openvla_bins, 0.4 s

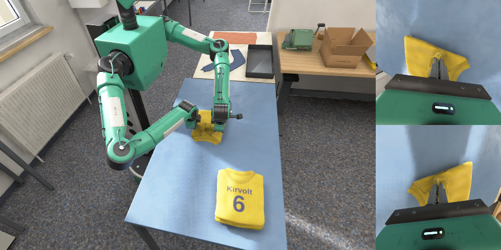R 42 -7 1169, 22 32 92, 18 -94 29, 4. L 175 8 1139, 12 32 94, -17 94 -29, 2. Base. Camera 910, -8 -69 -72

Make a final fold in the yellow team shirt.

128 142 140 128 128 128 7 129 142 141 128 128 128 0 128 128 128
